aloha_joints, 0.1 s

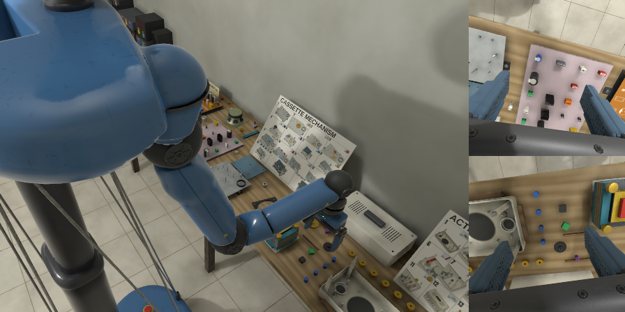R joints 17 14 96 0 -109 -17, 494 -345 181, 0 0 -100, 0 100 0, 94. L joints 18 14 95 0 -109 -18, 494 354 180, 0 0 -100, 0 100 0, 94. Torso joints 845. Base. Camera -169 -661 1068, 51 56 -65, 77 -64 4
[0.322, 0.247, 1.659, 0.000, -1.906, -0.322, 1.00, 0.303, 0.240, 1.669, 0.000, -1.910, -0.303, 1.00, 0.845, 0.000, 0.000, 0.000]

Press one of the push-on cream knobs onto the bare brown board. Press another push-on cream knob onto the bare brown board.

[0.325, 0.245, 1.662, 0.001, -1.907, -0.325, 1.00, 0.301, 0.237, 1.676, -0.001, -1.912, -0.301, 1.00, 0.845, 0.027, -0.056, -0.012]
